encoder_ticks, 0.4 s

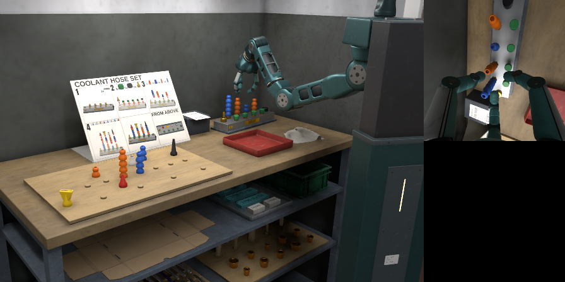R joints -26 60 82 -15 -88 -167, 662 236 173, 27 6 -96, -96 -9 -27, 40, tips 0 -28 153, 25 14 153, -24 14 152. Torso joints 558. Base. Camera -1176 792 548, 93 -21 -31, -22 -98 2
1757,2729,2980,1875,1052,152,40,0,-28,153,25,14,153,-24,14,152,558,0,0,2048

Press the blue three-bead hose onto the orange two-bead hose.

1643,2677,3118,1862,972,137,39,0,-28,153,25,14,153,-25,14,152,558,0,0,2048
